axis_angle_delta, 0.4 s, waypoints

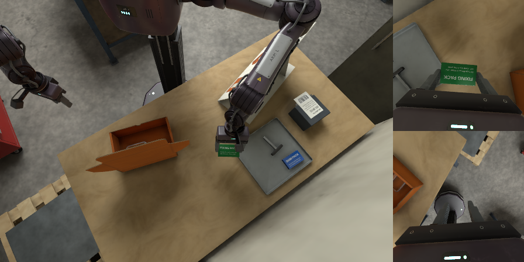R 433 -274 1072, 0 0 -100, -18 -98 0, 45. L 503 393 994, 31 4 -95, 11 -99 -1, 84. Base. Camera 713 288 1786, -32 -4 -95, -15 99 1

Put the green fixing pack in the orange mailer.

right position: 0.0 0.0 0.0
left position: -6.0 -14.1 0.1; rotation: 0.00 0.00 -1.00 28.1; gripper: 7.2
base: 0.0 0.0 0.0
